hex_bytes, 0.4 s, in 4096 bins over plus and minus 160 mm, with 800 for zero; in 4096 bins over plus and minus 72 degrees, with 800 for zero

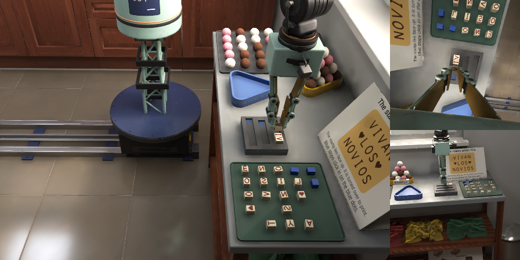R 241 679 786, -2 100 -1, -100 -2 -1, 19. Base. Camera 751, 1 68 73, 100 -1 0

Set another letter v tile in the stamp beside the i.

8107F18A7800800800F18800800800
